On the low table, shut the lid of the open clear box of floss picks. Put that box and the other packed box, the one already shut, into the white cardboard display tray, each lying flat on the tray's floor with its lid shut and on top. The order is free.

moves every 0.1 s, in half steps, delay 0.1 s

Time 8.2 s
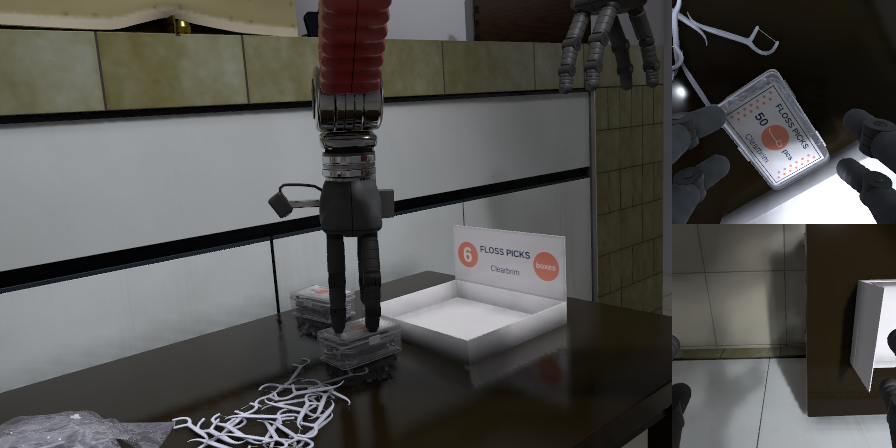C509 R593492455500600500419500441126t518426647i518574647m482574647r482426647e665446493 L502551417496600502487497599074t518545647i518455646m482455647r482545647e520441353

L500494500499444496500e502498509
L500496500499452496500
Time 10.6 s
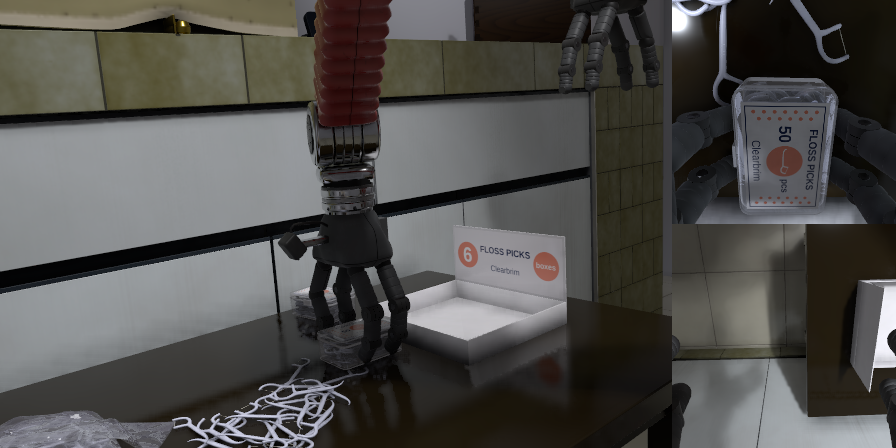C509 R593492455500600500419500441126t518426647i518574647m482574647r482426647e665446493 L503560416500600500443500582053t518534647i518465647m482465647r482534647e519445358

Lt500489497i500518496m500517496r500484496
hold
Lt500489498r500484497
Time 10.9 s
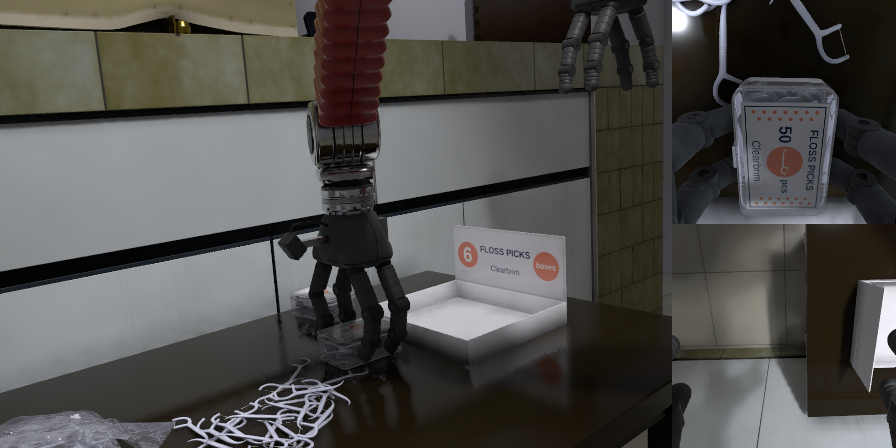C509 R593492455500600500419500441126t518426647i518574647m482574647r482426647e665446493 L503560416500600500443500582051t518533646i518466646m482466646r482533646e519445358

Li500516497m500515497
hold
hold
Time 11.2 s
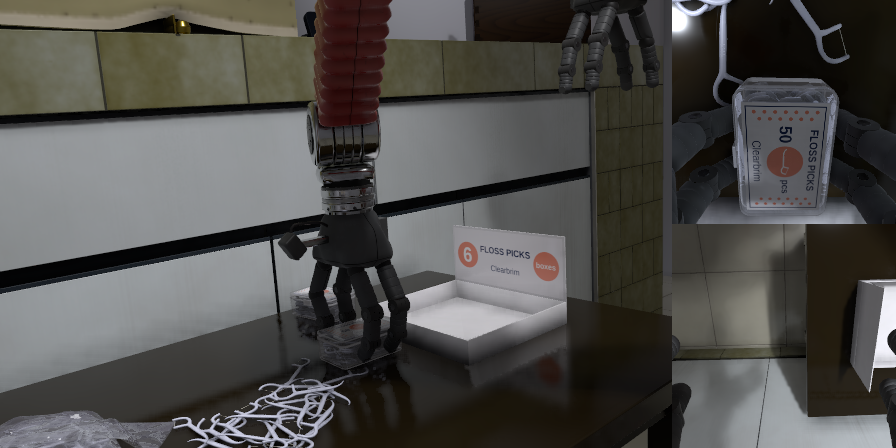C509 R593492455500600500419500441126t518426647i518574647m482574647r482426647e665446493 L503560416500600500443500582051t518533646i518466646m482466646r482533646e519445358

L502484499
L502468499
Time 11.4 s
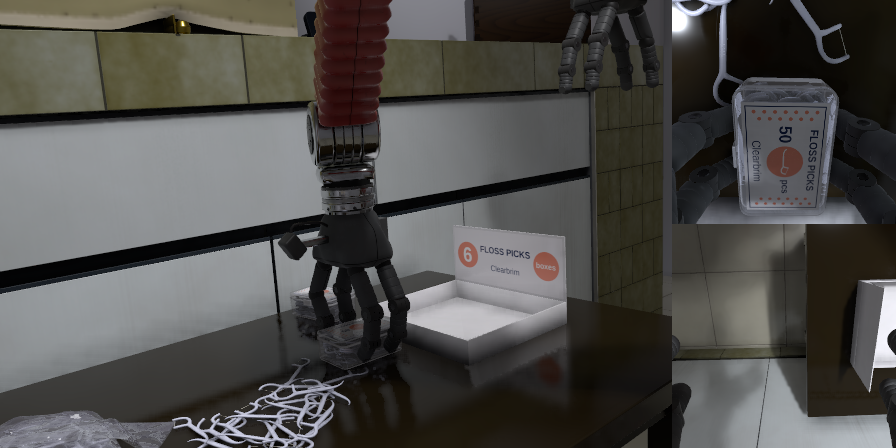C509 R593492455500600500419500441126t518426647i518574647m482574647r482426647e665446493 L503560416500600500443500582051t518533646i518466646m482466646r482533646e519444358

L506444501
L516434508
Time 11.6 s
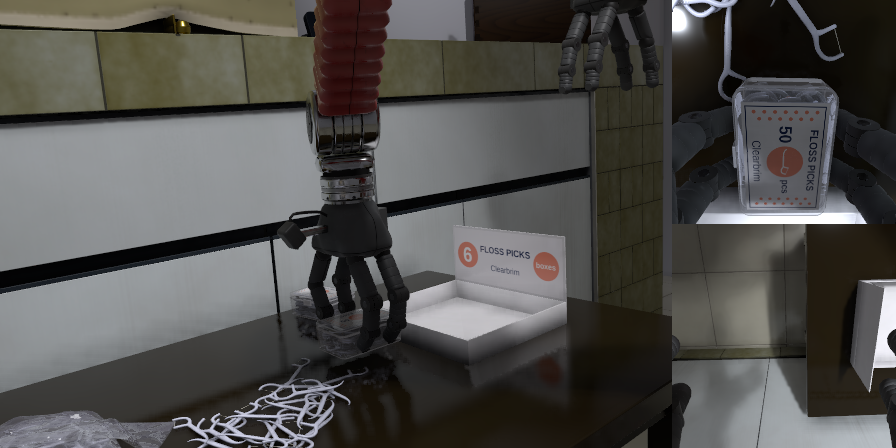C509 R593492455500600500419500441126t518426647i518574647m482574647r482426647e665446493 L503554416500600500443500582051t518533646i518466646m482466646r482533646e520441356

L543446525500498500500e508478497
L570468541e499504506
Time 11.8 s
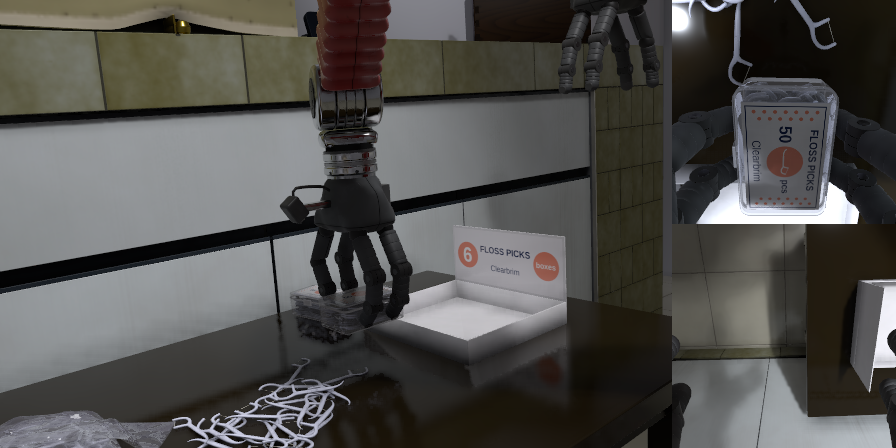C509 R594492455500600500419500441126t518426647i518574647m482574647r482426647e665446493 L507548419500600501443499582051t518533646i518466646m482466646r482533646e521438355

L581488546500498500500e497516522
L587494549500498500500e498518530
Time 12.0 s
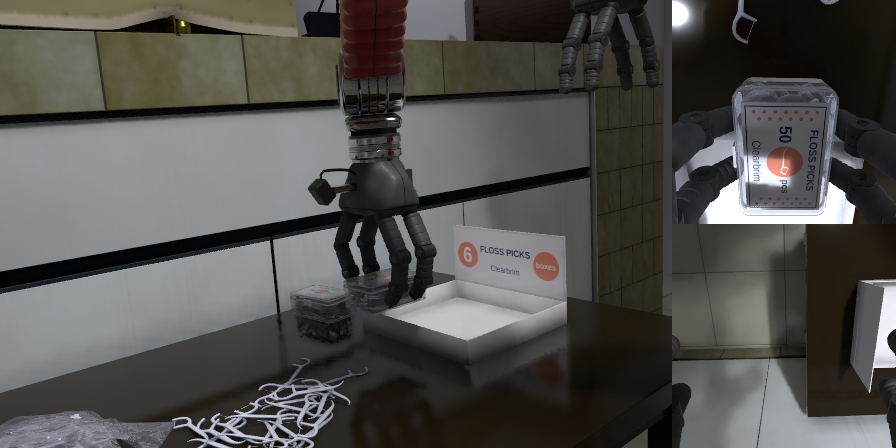C509 R593492455500600500419500441126t518426647i518574647m482574647r482426647e665446493 L513547422500600500442500582051t518533646i518466646m482466646r482533646e521439356

L591494551500498500500e498526540
L587498549500498500500e496534537
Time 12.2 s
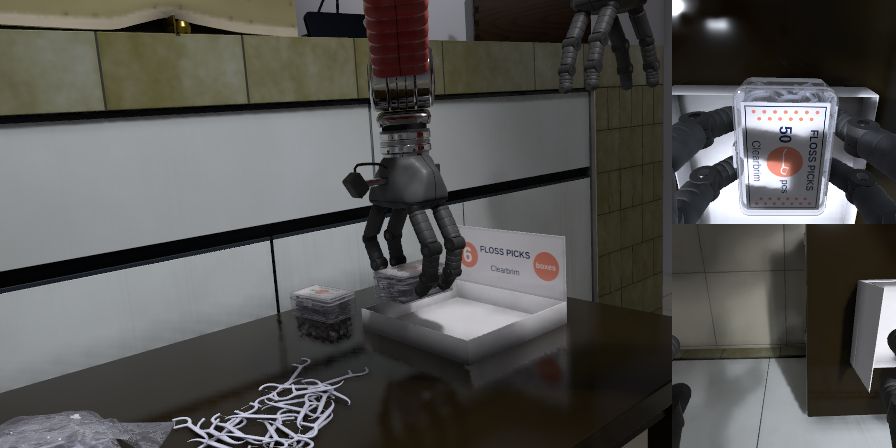C509 R594492455500600500419500441126t518426647i518574647m482574647r482426647e665446493 L525547429499600500441500581051t518533646i518466646m482466646r482533646e520442361

L580498547e494538535
L569496540502498499500e501530537
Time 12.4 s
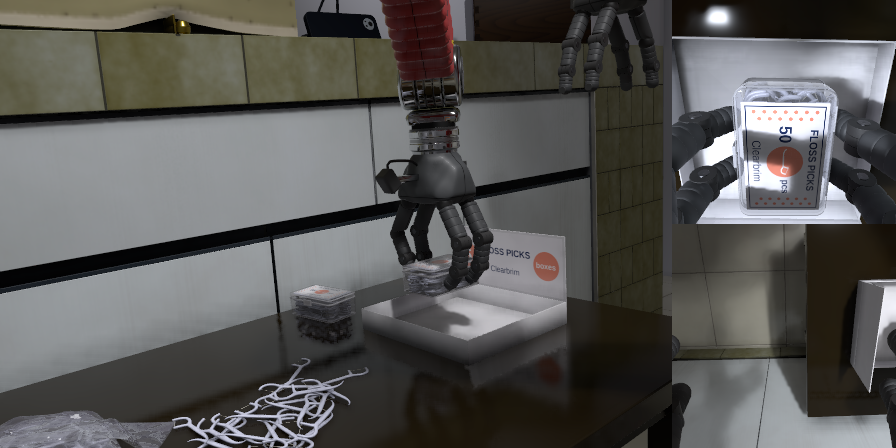C509 R593492455500600500419500441126t518426647i518574647m482574647r482426647e665446493 L532547433499600500441500581051t518533646i518466646m482466646r482533646e520444363

L551498529e502522529
L535496518e500522520
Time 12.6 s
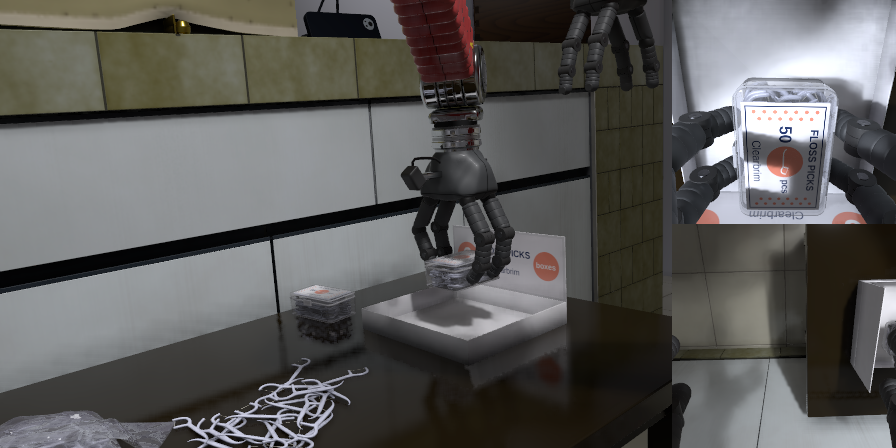C509 R593492455500600500419500441126t518426647i518574647m482574647r482426647e665447493 L540547438499600500440500580051t518533646i518466646m482466646r482533646e520448368

L517496509e500512510
Le498508501
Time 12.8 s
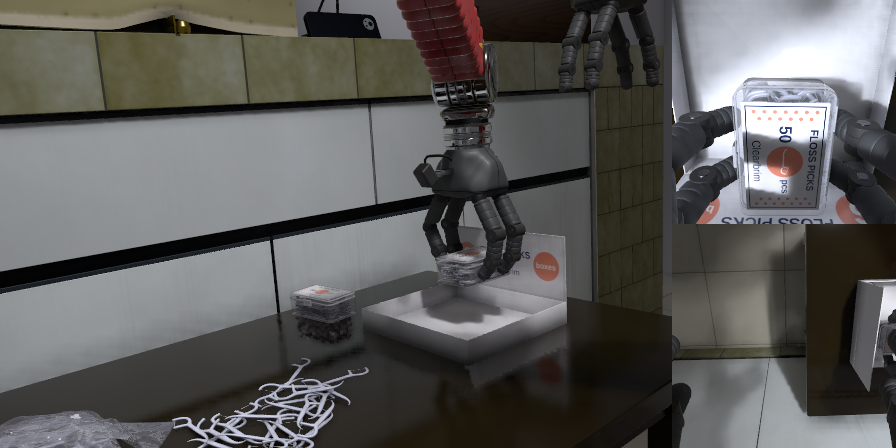C509 R593492455500600500419500441126t518426647i518574647m482574647r482426647e665446493 L542547439500600500440500580051t518533646i518466646m482466646r482533646e520449370

hold
hold
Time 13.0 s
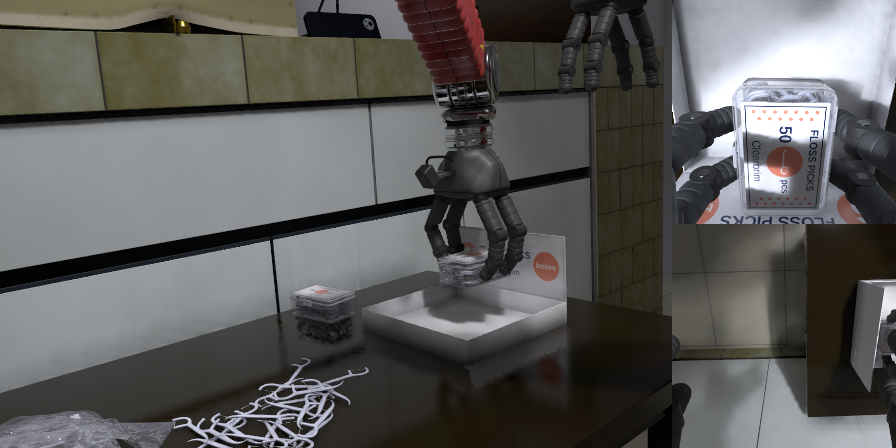C509 R593492455500600500419500441126t518426647i518574647m482574647r482426647e665446493 L542547439500600500440500580051t518533646i518466646m482466646r482533646e520450369

hold
hold
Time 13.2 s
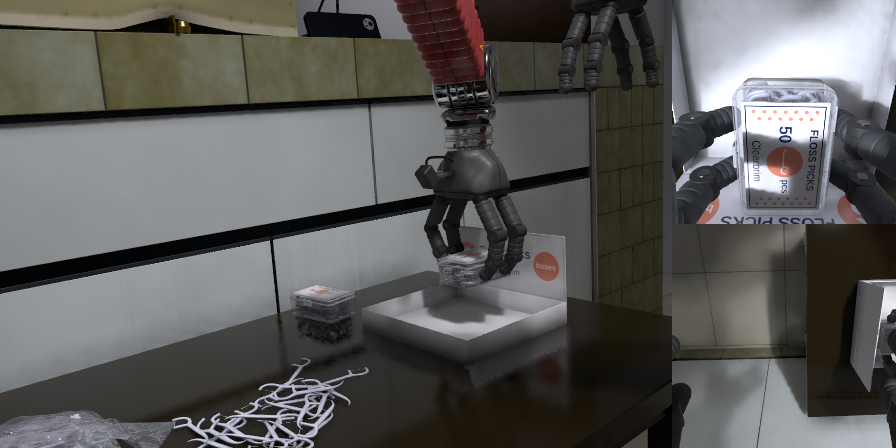C509 R593492455500600500419500441126t518426647i518574647m482574647r482426647e665446493 L542547439500600500440500580051t518533646i518466646m482466646r482533646e520450369

L502506499
L502516499500498500500
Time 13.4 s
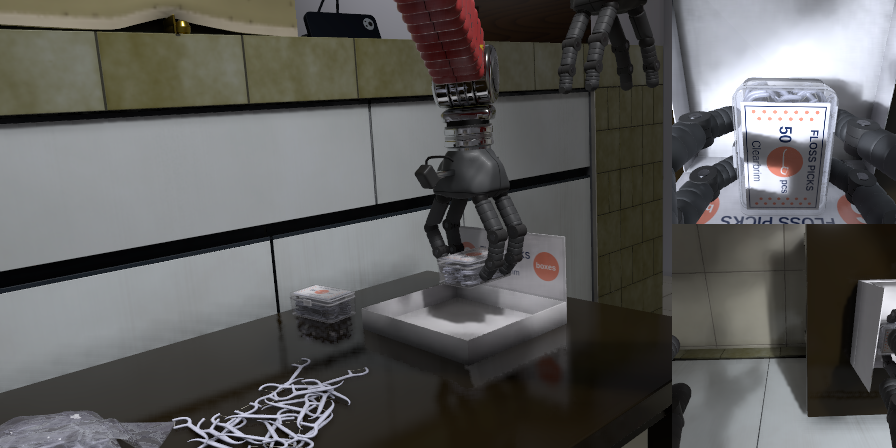C509 R593492455500600500419500441126t518426647i518574647m482574647r482426647e665446493 L542548439500600500440500580051t518533646i518466646m482466646r482533646e520450369

L499532498
L499540498
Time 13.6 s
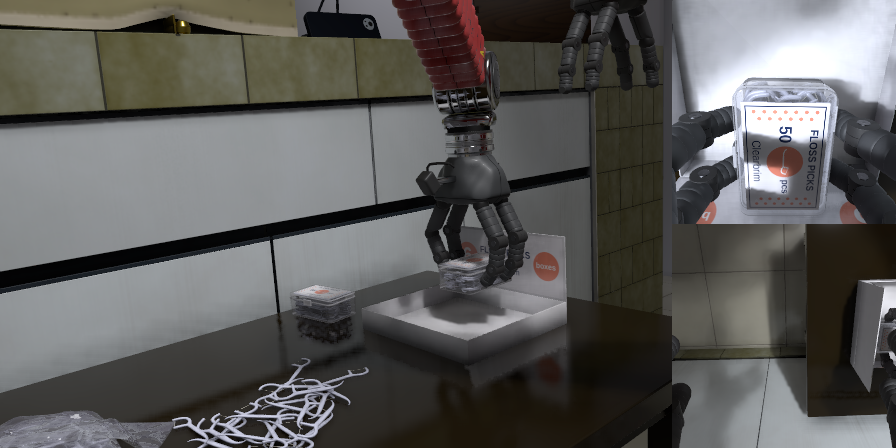C509 R593492455500600500419500441126t518426647i518574647m482574647r482426647e665446493 L542551439500600500440500580051t518533646i518466646m482466646r482533646e520452371

L500538497
L500528500500500500500
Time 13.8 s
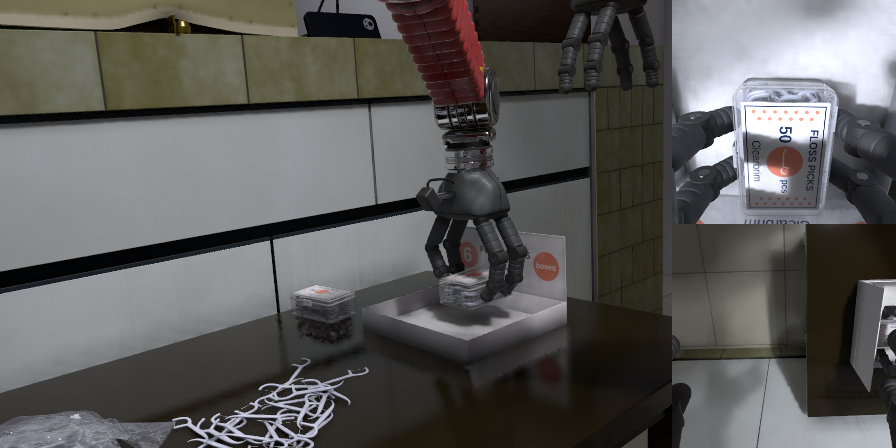C509 R593492455500600500419500441126t518426647i518574647m482574647r482426647e665446493 L542556439500600500440500580051t518533646i518466646m482466646r482533646e520454372

L500520500
L502514499t500492499i500512498m500511498r500488498
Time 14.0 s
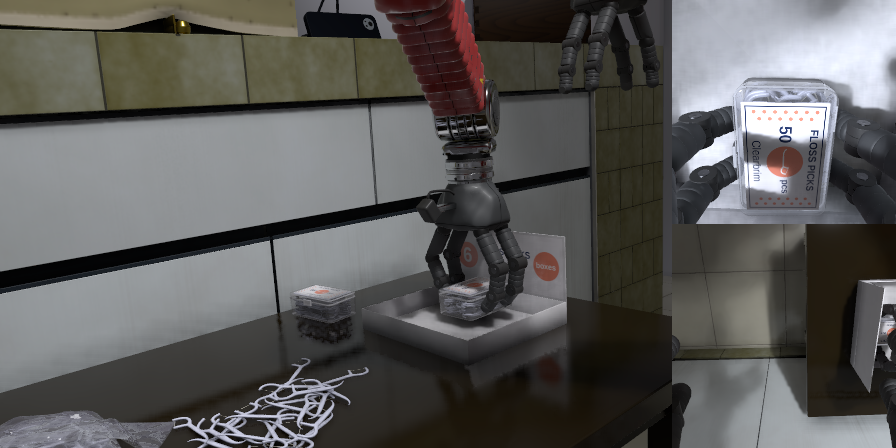C509 R593492455500600500419500441126t518426647i518574647m482574647r482426647e665446493 L541558439500600500440500580051t518533646i518466646m482466646r482533646e520455373

Lt500497500i500504500m500504500r500496500
Lt500501500i500499500m500499500r500501500
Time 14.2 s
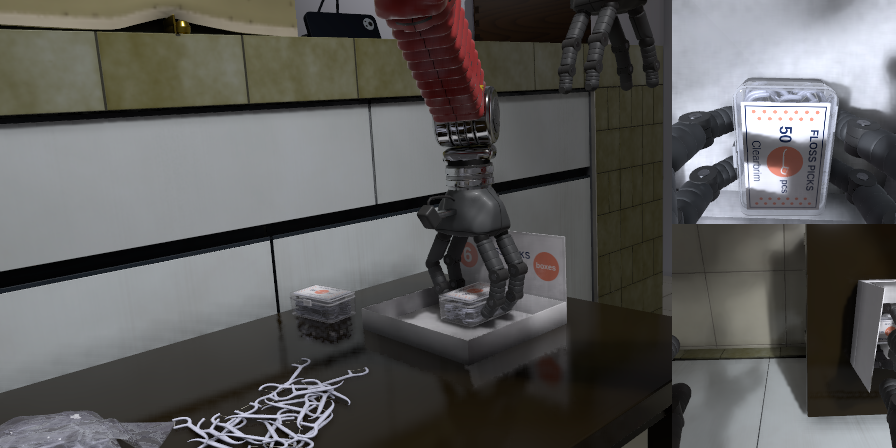C509 R593492455500600500419500441126t518426647i518574647m482574647r482426647e665446493 L542559439500600500440500580052t518534646i518466646m482466646r482534646e520456373

hold
Lt500501500i500499500m500499500r500501500
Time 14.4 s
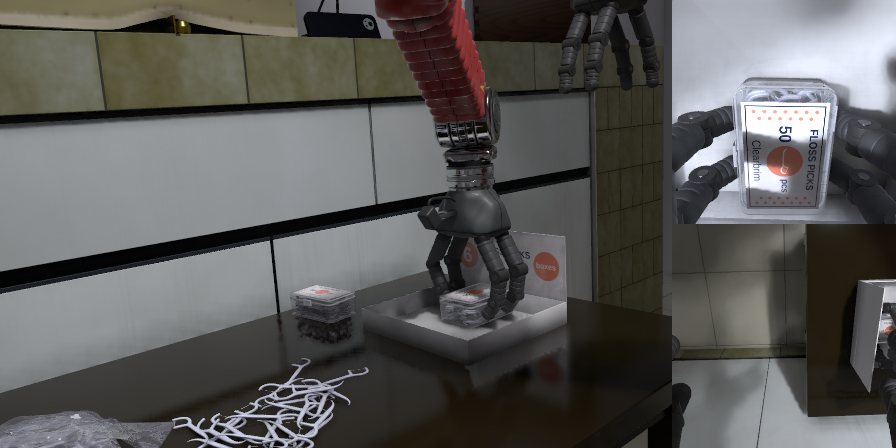C509 R593492455500600500419500441126t518426647i518574647m482574647r482426647e665446493 L542559439500600500440500580055t518535646i518465647m482465647r482535646e520456373

Lt500501500
Lt500503500i500497500m500497500r500503500
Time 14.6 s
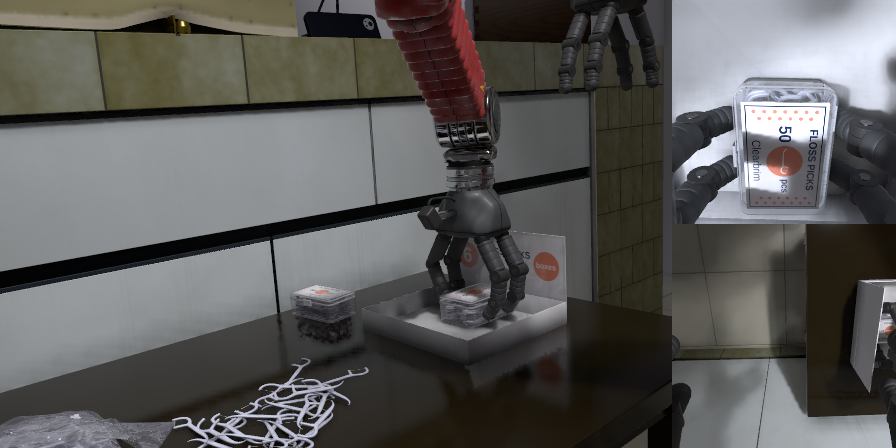C509 R593492455500600500419500441126t518426647i518574647m482574647r482426647e665446493 L542559439500600500440500580055t518535646i518464647m482464647r482535646e520456373

Lt500506500i500494500m500494500r500506500
Lt500507500i500493500m500493500r500508500
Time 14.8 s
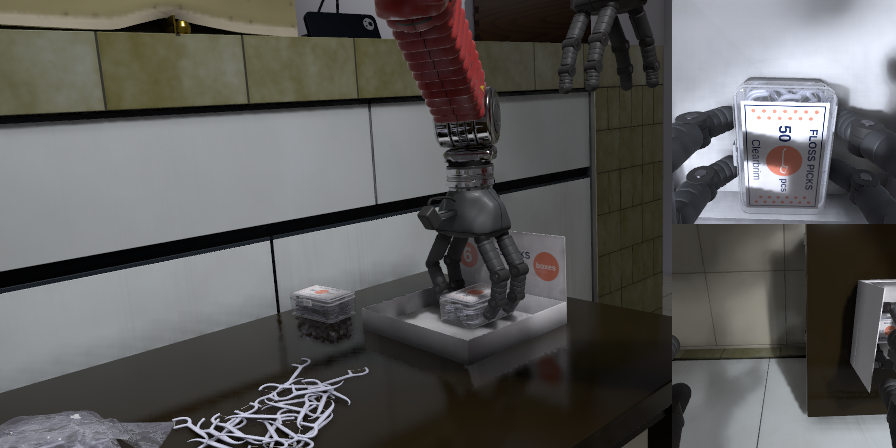C509 R593492455500600500419500441126t518426647i518574647m482574647r482426647e665446493 L542559439500600500440500580060t518538646i518462647m482462647r482537646e520456373

Lr500506500
Lt500503500i500497500
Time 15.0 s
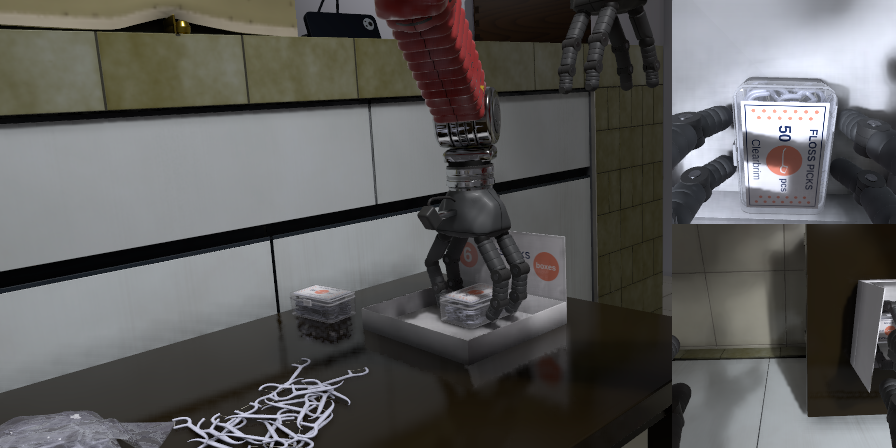C509 R593492455500600500419500441126t518426647i518574647m482574647r482426647e665446493 L542559439500600500440500580068t518542646i518458647m482458647r482542647e520456373

hold
Lm500499500
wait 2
L500482500
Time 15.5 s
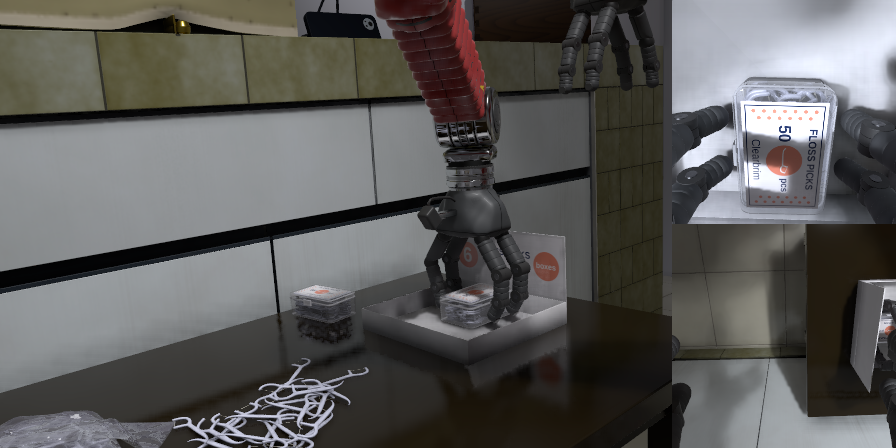C509 R593492455500600500419500441126t518426647i518574647m482574647r482426647e665446493 L542559439500600500440500580070t518543646i518457647m482457647r482543646e520456373

L497464500t500502500i500498500m500498500r500502500e499488488
L484444505t500505500i500495500m500495500r500505500e498480481
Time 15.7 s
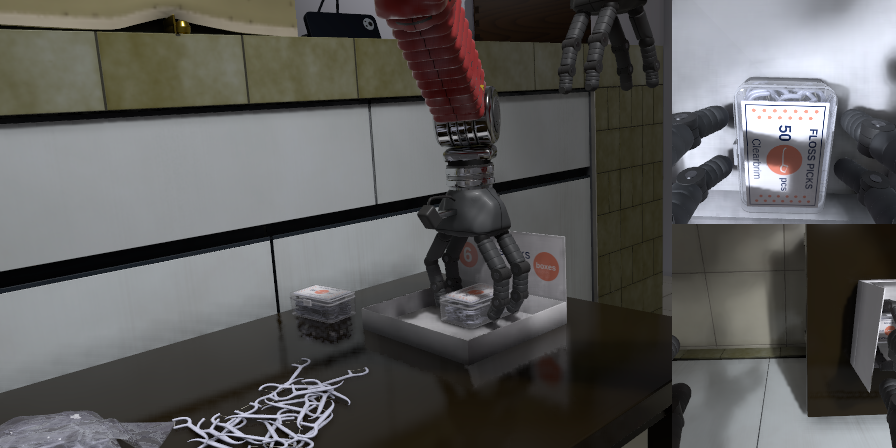C509 R593492455500600500419500441126t518426647i518574647m482574647r482426647e665446493 L541557439500600500440500580070t518543646i518457647m482457647r482543646e520454372

L466436512501496502500t500508500i500491500m500492500r500508500e498482481
L434456523502494503500t500510500i500489500m500489500r500511500
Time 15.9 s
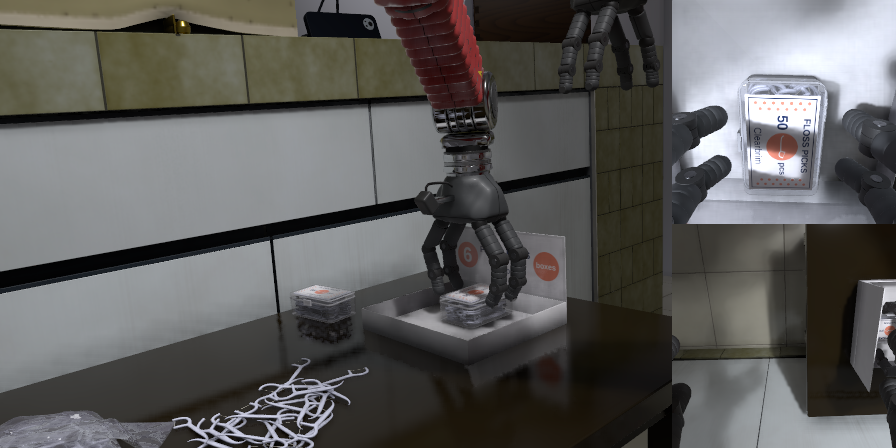C509 R593492455500600500419500441126t518426647i518574647m482574647r482426647e665446493 L540553439500600500440500580074t518545647i518455647m482455647r482545647e520453371

L411484532502492503500t500511500i500488500m500488500r500512500
L398496539502490503500t500509500i500491500m500490500r500510500
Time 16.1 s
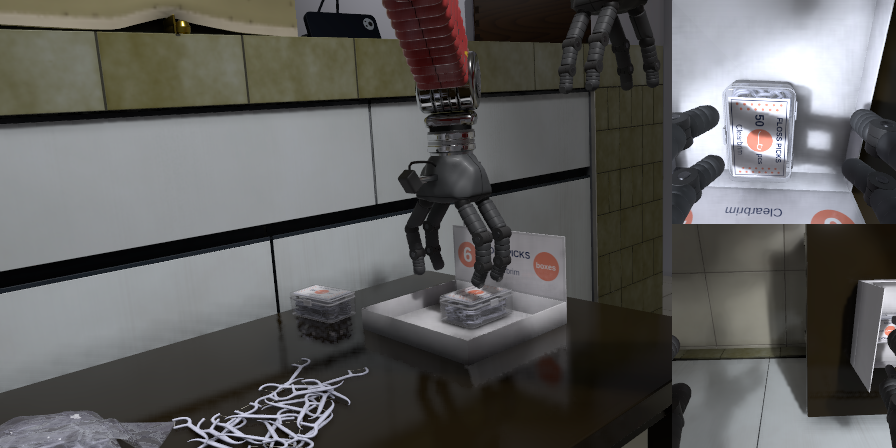C509 R593492455500600500419500441126t518426647i518574647m482574647r482426647e665446493 L531548443499600501437498578090t518553647i518447647m482448647r482552647e520452370

L398496539505490503500
L399496536505490503500
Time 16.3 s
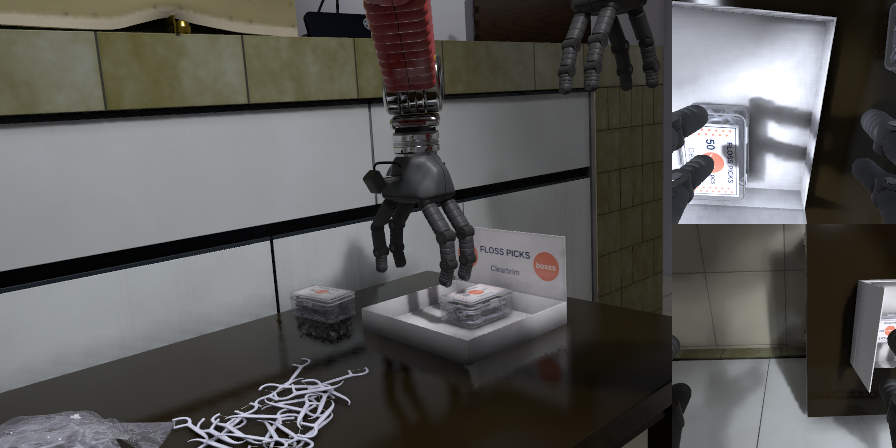C509 R593492455500600500419500441126t518426647i518574647m482574647r482426647e665446493 L520548447498600502434497575101t518559647i518442647m482441647r482559647e520454372

L396498536504490505500e505530529
L403498535504492505500e507532532
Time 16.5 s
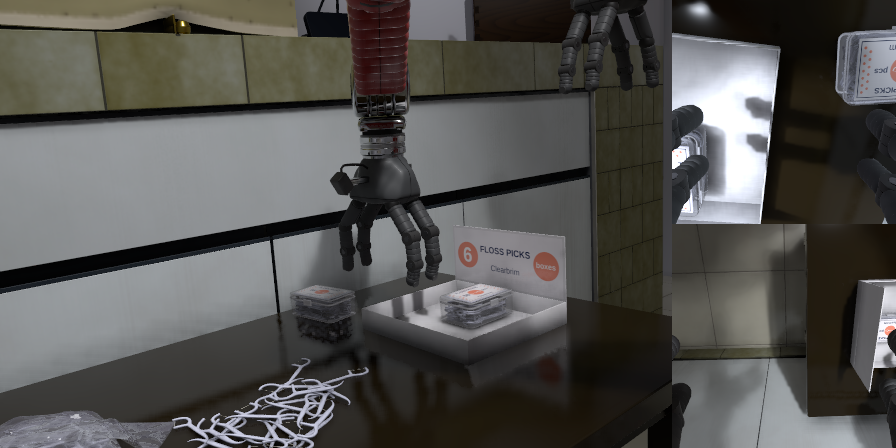C509 R593492455500600500419500441126t518426647i518574647m482574647r482426647e665446493 L509547451497600503432495573103t518560647i518441647m482440647r482560647e521457375

L415498531504492505500e510530533
L436494522504494505500
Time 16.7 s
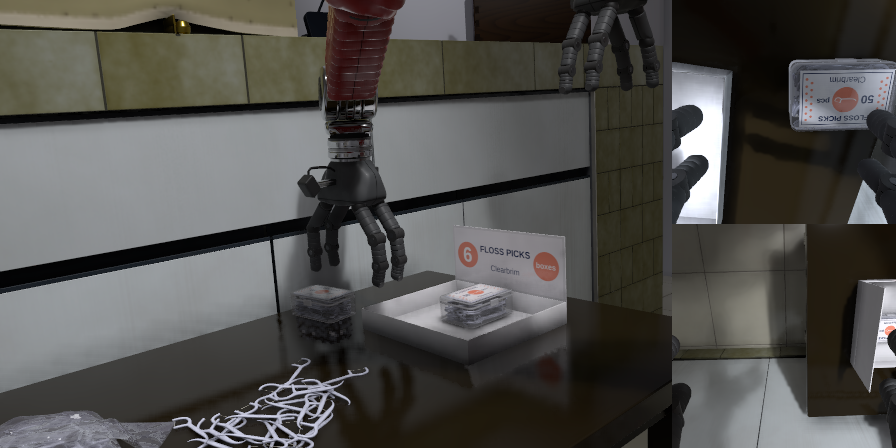C509 R593492455500600500419500441126t518426647i518574647m482574647r482426647e665446493 L498548455496600504430494571103t518560647i518441647m482440647r482560647e522460379

L458496515502496503500
L481498508502498503500
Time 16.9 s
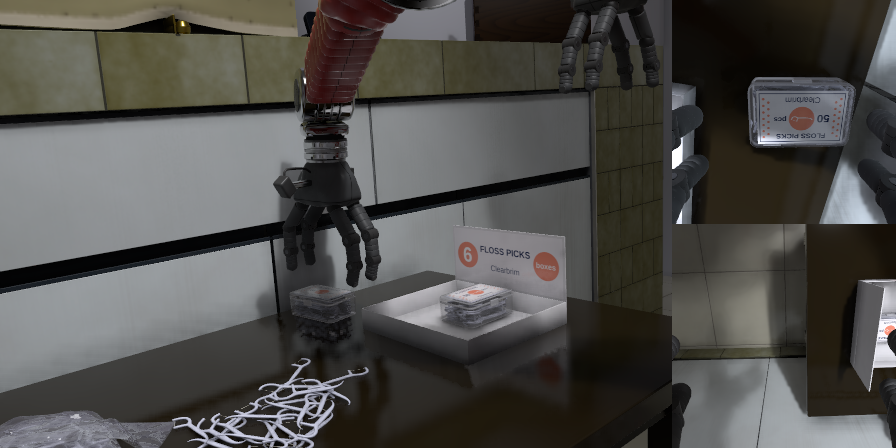C509 R593492455500600500419500441126t518426647i518574647m482574647r482426647e665446493 L492548457495600505428493569103t518560647i518441647m482440647r482560647e522462381

L494496502
hold
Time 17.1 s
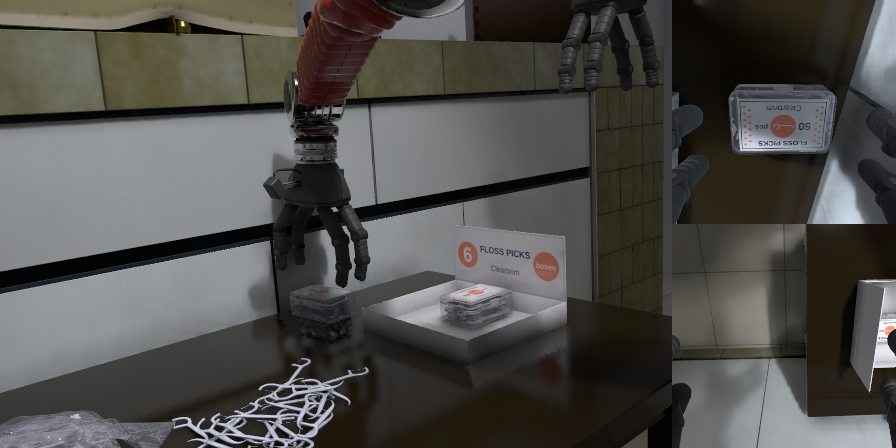C509 R593492455500600500419500441126t518426647i518574647m482574647r482426647e665446493 L491548458494600506428492569103t518560647i518441647m482440647r482560647e523462381

hold
L502510499
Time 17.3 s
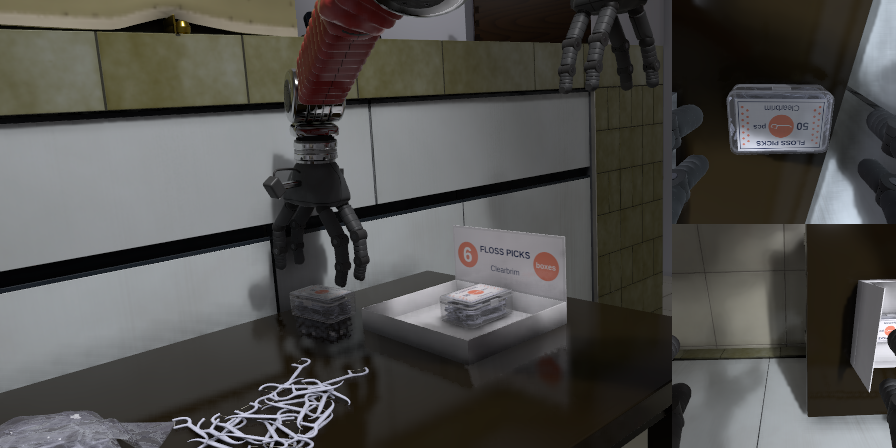C509 R593492455500600500419500441126t518426647i518574647m482574647r482426647e665446493 L491548458494600506428491569103t518560647i518441647m482440647r482560647e522462381

L500524500
L501540502e501536504
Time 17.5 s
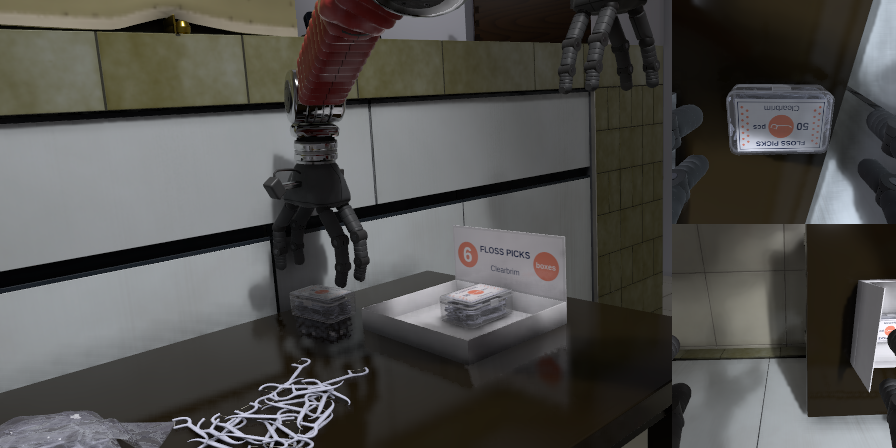C509 R593492455500600500419500441126t518426647i518574647m482574647r482426647e665446493 L491549458494600506428491569103t518560647i518441647m482440647r482560647e523464382

L502546503e500548503
L503542500e500544500
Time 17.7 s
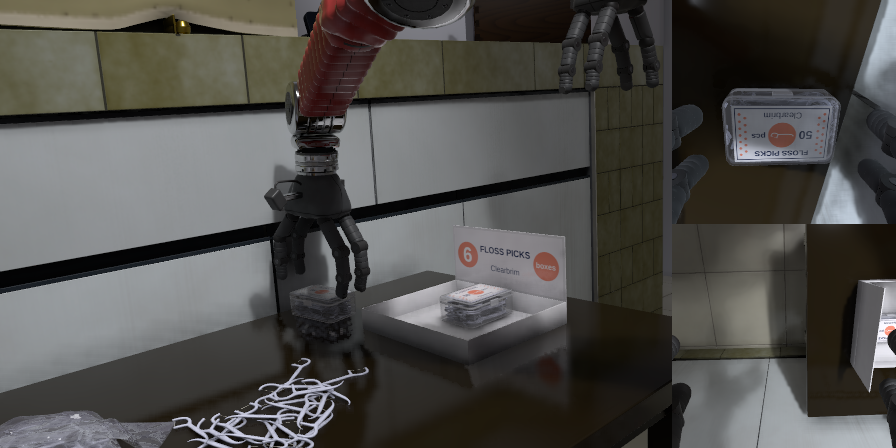C509 R593492455500600500419500441126t518426647i518574647m482574647r482426647e665446493 L491554458494600506428491569103t518560647i518441647m482440647r482560647e523469382

L503528500e502530499
L500512500e502518499
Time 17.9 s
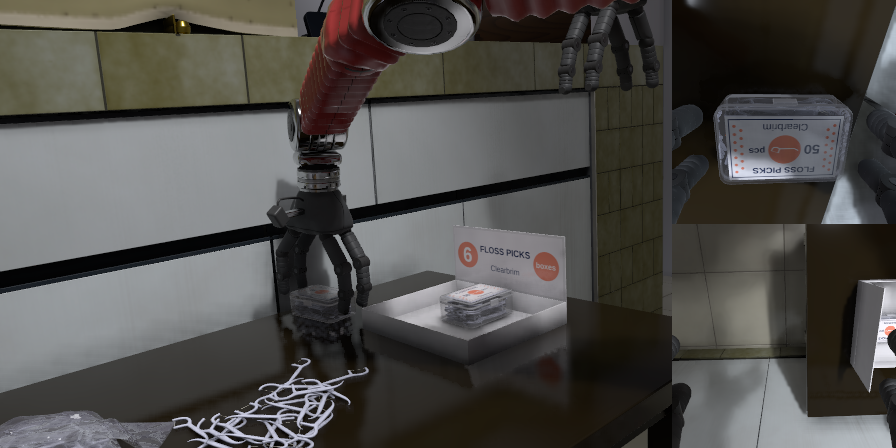C509 R593492455500600500419500441126t518426647i518574647m482574647r482426647e665446493 L491559458494600506428492569103t518560647i518441647m482440647r482560647e523472382

hold
L500498500500502500500
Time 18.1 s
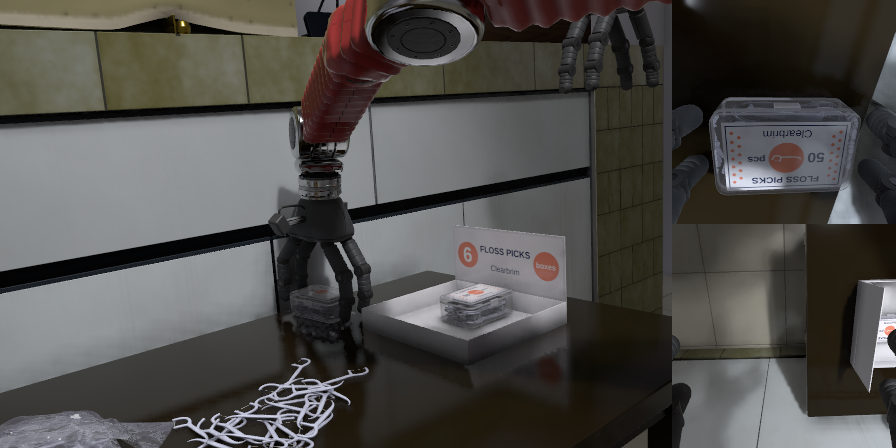C509 R593492455500600500419500441126t518426647i518574647m482574647r482426647e665446493 L491560458494600506428491569103t518560647i518441647m482440647r482560647e523473382

L502496499t500497500i500501500m500501500r500499500
Lt500493500i500504500m500504500r500495500
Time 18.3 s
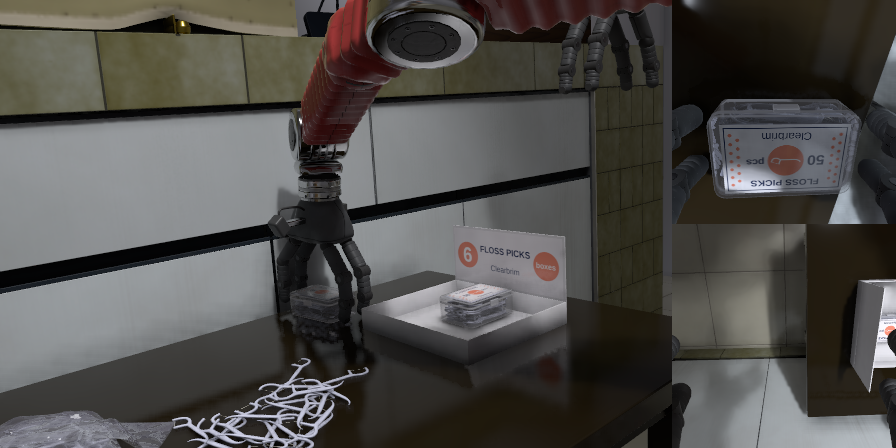C509 R593492455500600500419500441126t518426647i518574647m482574647r482426647e665446493 L491560458494600506428491569103t518560647i518441647m482440647r482560647e523473383

Lt500490500i500508500m500508500r500492500
Lt500490500i500510500m500510500r500489500
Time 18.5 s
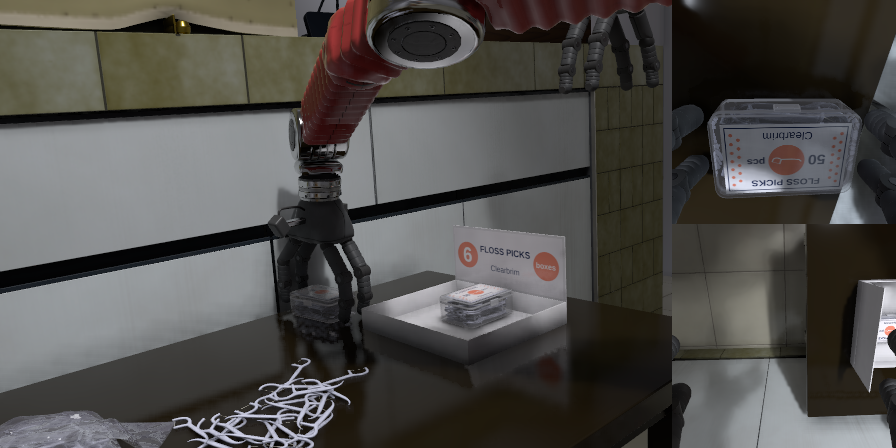C509 R593492455500600500419500441126t518426647i518574647m482574647r482426647e665446493 L491560458494600506428491569097t518555647i518443647m482442647r482558647e523473382

Lt500493500i500511500m500511500r500489500
Lt500496500i500504500m500504500r500495500
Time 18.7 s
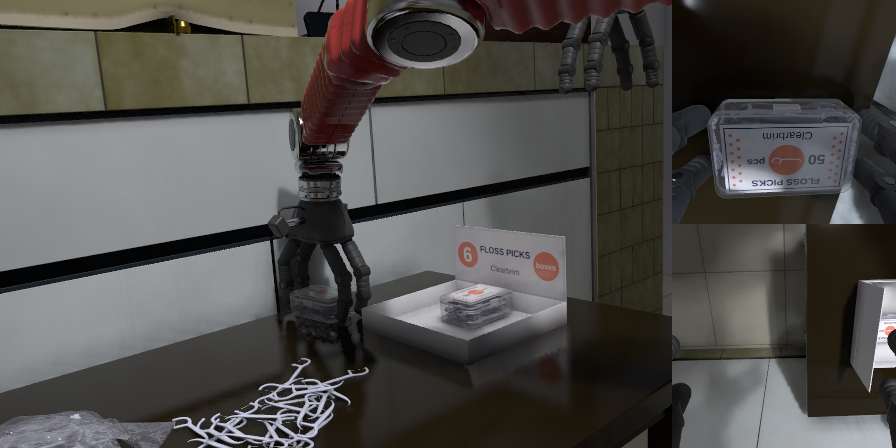C509 R593492455500600500419500441126t518426647i518574647m482574647r482426647e665446493 L491560458494600506428491569085t518549647i518449647m482448647r482551647e523473382

Lt500507500i500500499m500500499r500499500
Lt500502500i500507500m500507500r500493500
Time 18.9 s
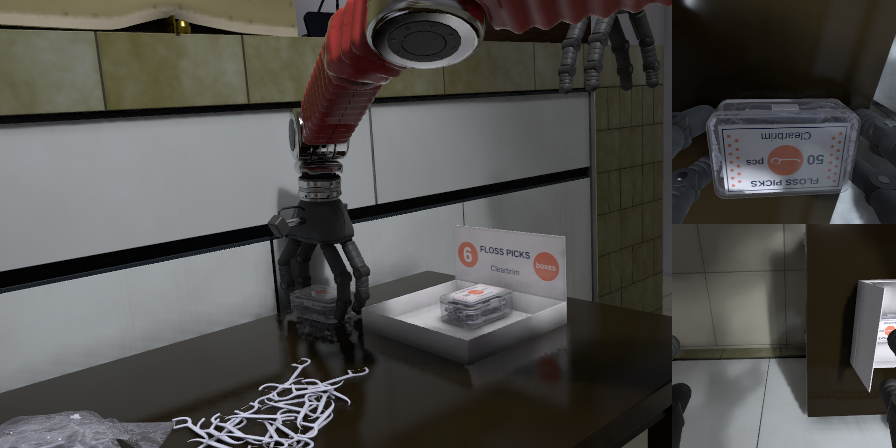C509 R593492455500600500419500441126t518426647i518574647m482574647r482426647e665446493 L491560458494600506428491569084t518549647i518449647m482449647r482549647e523473382

Lt500496501i500515500m500515500r500485500
Lt500490501i500519500m500519500r500480499
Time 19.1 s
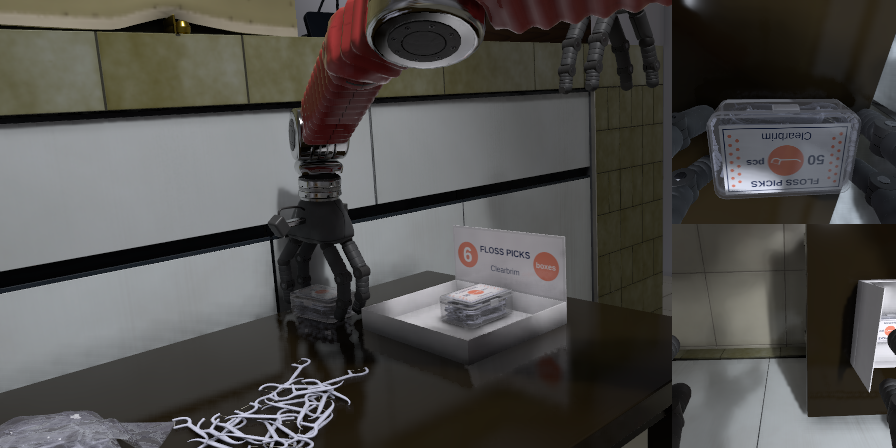C509 R593492455500600500419500441126t518426647i518574647m482574647r482426647e665446493 L491560458494600506428491569086t518552647i518451646m482451646r482550647e523473382

Lt500491500
hold
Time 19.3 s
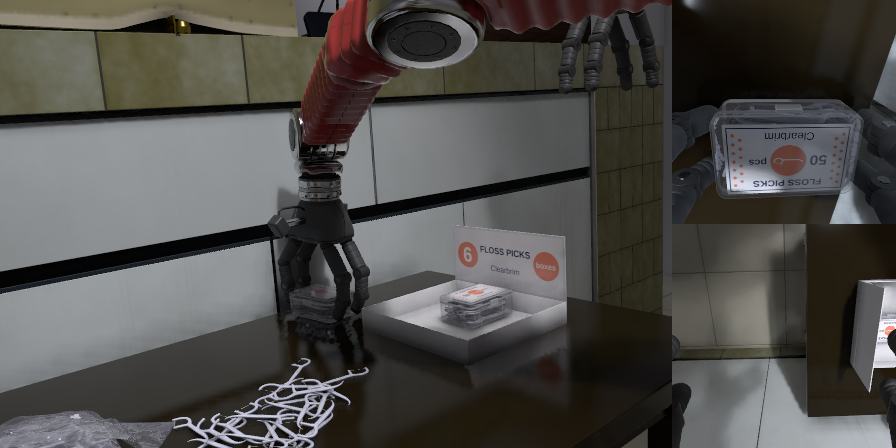C509 R593492455500600500419500441126t518426647i518574647m482574647r482426647e665446493 L491560458494600506428491569082t518550647i518452647m482452647r482550647e523473382

Lr500479499
hold
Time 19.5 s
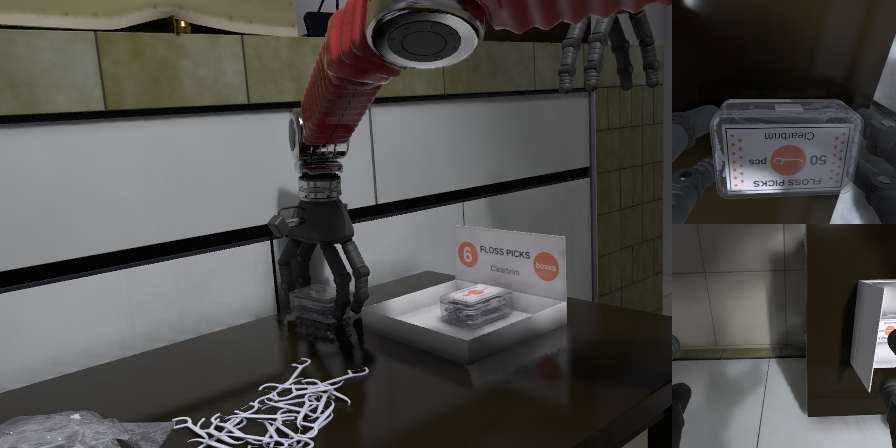C509 R593492455500600500419500441126t518426647i518574647m482574647r482426647e665446493 L491560458494600506428491569082t518550647i518452647m482452647r482549647e523473382

hold
L502482499
L502466499
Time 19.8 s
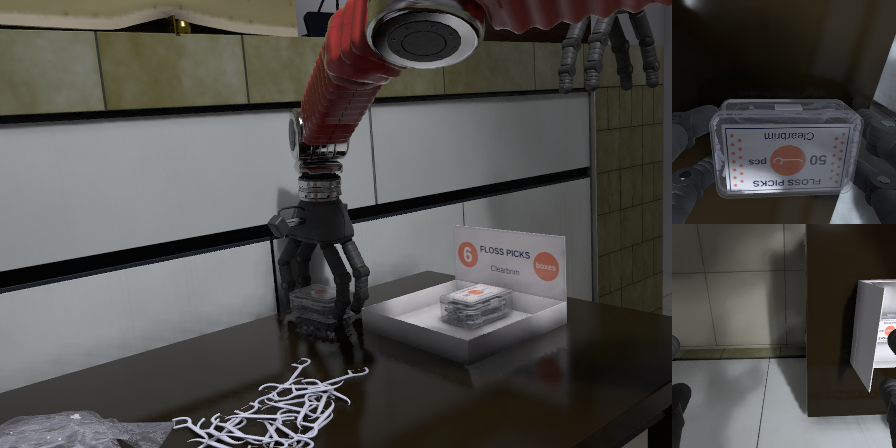C509 R593492455500600500419500441126t518426647i518574647m482574647r482426647e665446493 L491560458494600506428491569082t518550647i518452647m482452647r482549647e522473382

L503444495
L515432486
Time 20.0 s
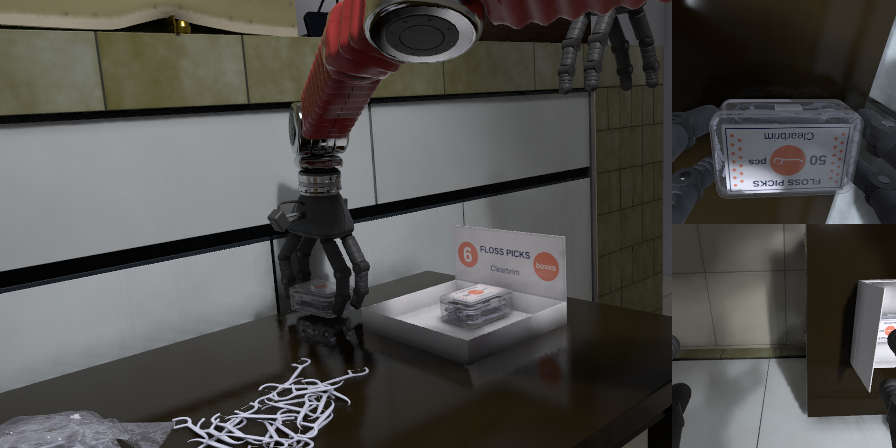C509 R593492455500600500419500441126t518426647i518574647m482574647r482426647e665446493 L491556458494600506428491569082t518550647i518452647m482452647r482549647e522469381

L538446465500504500500
L562470443500508500500e475470426
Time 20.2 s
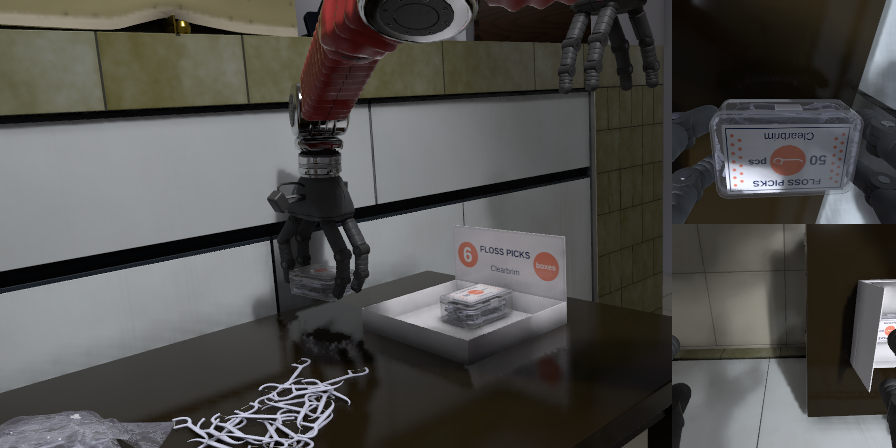C509 R593492455500600500419500441126t518426647i518574647m482574647r482426647e665446493 L493549456493600506429491569082t518550647i518452647m482452647r482549647e520464376

L574488432500510500500
L577494430500510500500
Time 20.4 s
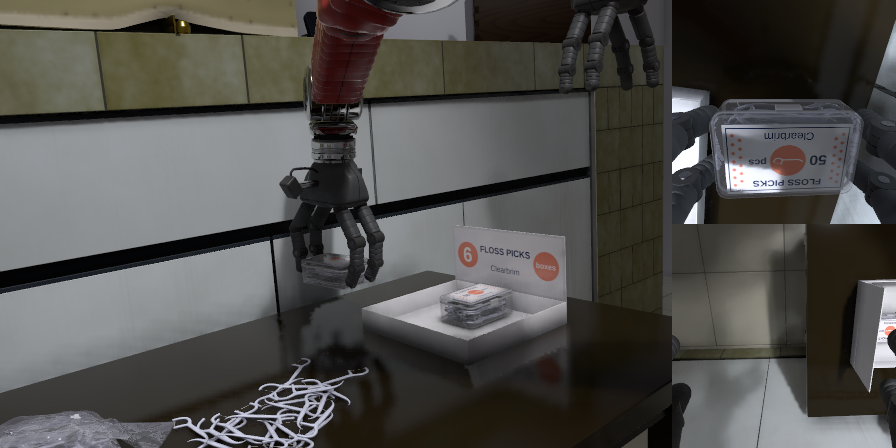C509 R593492455500600500419500441126t518426647i518574647m482574647r482426647e665446493 L501547449493600506431491572082t518550647i518452647m482452647r482549647e517462366

L578494431499510498500
L577496432500510497500e491492436
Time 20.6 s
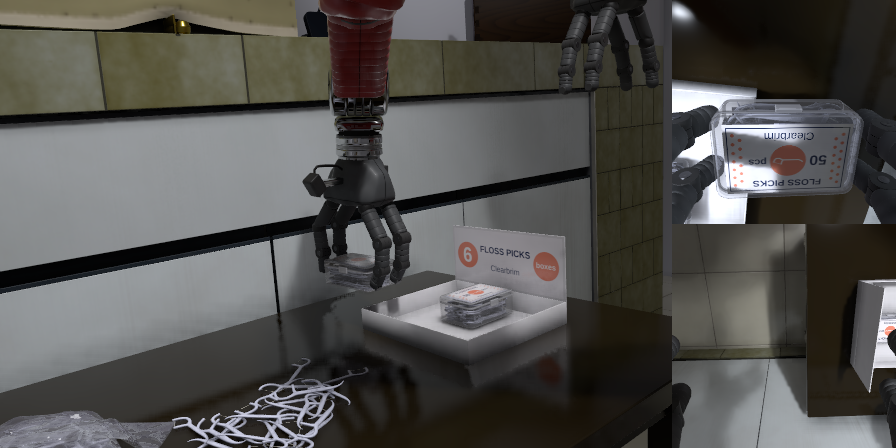C509 R593492455500600500419500441126t518426647i518574647m482574647r482426647e665446493 L509547442493600507434490574082t518550647i518452647m482452647r482549647e516459359

L572498436499510498500e492502438
L561498445499508498500
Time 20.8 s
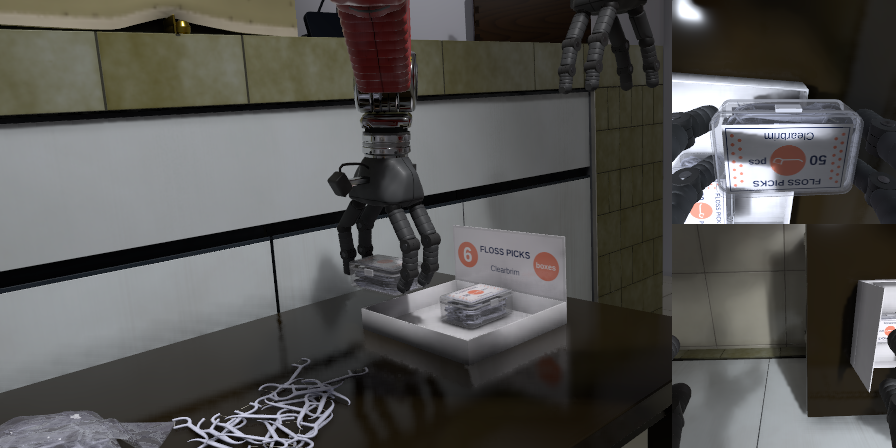C509 R593492455500600500419500441126t518426647i518574647m482574647r482426647e665446493 L517547435494600507437490577082t518550647i518452647m482452647r482549647e515459352

L548498457499506498500
L529498472500504500500
